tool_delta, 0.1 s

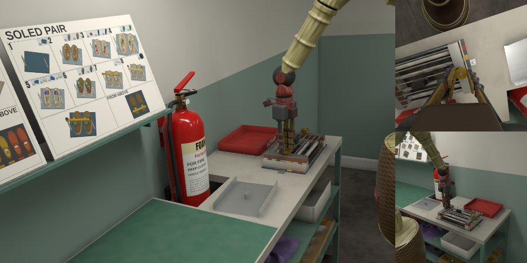R 285 559 1373, -1 100 0, -72 0 -70, 31. Base. Camera 645, -3 32 95, 100 9 0

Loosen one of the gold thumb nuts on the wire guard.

R501500499500500499513 B500500500
